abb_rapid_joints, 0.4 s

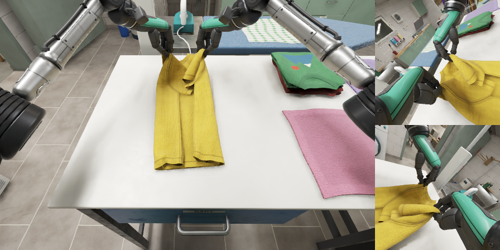R joints 84 22 -61 56 82 -58 -18, 700 -60 983, 7 15 -99, 71 69 16, 0, tips 17 49 120, 26 55 125, 4 56 125, -13 51 122, -27 53 109. L joints 78 18 -45 55 71 -66 -23, 700 72 983, 7 -15 -99, -69 71 -16, 0, tips 18 -49 121, 18 -60 126, 3 -52 124, -12 -51 122, -27 -52 110. Torso joints 235. Base. Head 0 42. Camera 141 0 1282, 65 0 -76, 0 -100 0
T_ROB_R: MoveAbsJ [84.5,21.6,-61.2,56.1,82.1,-58.4,-17.5], vmax, fine, tool0;
T_ROB_R: g_MoveTo 0.0;
T_ROB_R: Set_thumb [16.6,48.6,120.4];
T_ROB_R: Set_index [26.0,55.3,125.1];
T_ROB_R: Set_middle [3.8,56.0,124.9];
T_ROB_R: Set_ring [-12.6,50.5,121.7];
T_ROB_R: Set_little [-27.1,52.8,108.8];
T_ROB_L: MoveAbsJ [78.0,18.0,-45.1,55.5,71.2,-65.7,-22.7], vmax, fine, tool0;
T_ROB_L: g_MoveTo 0.0;
T_ROB_L: Set_thumb [17.6,-48.6,120.7];
T_ROB_L: Set_index [18.1,-60.2,125.9];
T_ROB_L: Set_middle [3.4,-52.2,123.5];
T_ROB_L: Set_ring [-12.3,-50.6,121.6];
T_ROB_L: Set_little [-27.3,-52.1,109.5];
Set_torso [234.8];
Set_base [0.0,0.0,0.0];
Set_head [-0.1,42.0];

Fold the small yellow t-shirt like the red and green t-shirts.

T_ROB_R: MoveAbsJ [84.2,18.4,-61.4,50.5,82.1,-57.9,-20.6], vmax, fine, tool0;
T_ROB_R: Set_thumb [19.7,73.8,105.2];
T_ROB_R: Set_index [19.6,36.9,116.3];
T_ROB_R: Set_middle [4.7,45.3,119.8];
T_ROB_R: Set_little [-27.0,53.5,108.8];
T_ROB_L: MoveAbsJ [78.7,14.8,-45.5,48.6,71.1,-64.2,-26.4], vmax, fine, tool0;
T_ROB_L: Set_thumb [19.8,-73.7,105.3];
T_ROB_L: Set_index [20.1,-35.7,115.6];
T_ROB_L: Set_middle [4.3,-45.6,119.8];
T_ROB_L: Set_ring [-12.3,-50.5,121.7];
T_ROB_L: Set_little [-27.2,-52.1,109.5];
